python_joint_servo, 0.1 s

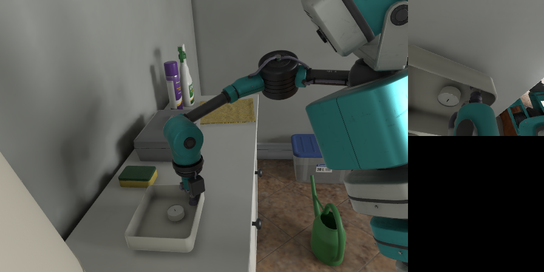R joints 122 -23 -110 60 -76 74 -95, 348 219 22, 0 0 -100, -9 -100 0, 0. Torso joints 371. Camera -153 482 496, 75 -47 -46, -57 -82 -9
arm.servo_j([2.126, -0.395, -1.917, 1.044, -1.329, 1.288, -1.660])
arm.gripper.move(0.000)
torso.move(0.371)

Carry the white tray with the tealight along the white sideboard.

arm.servo_j([1.894, -0.412, -1.654, 0.968, -1.690, 1.467, -1.670])
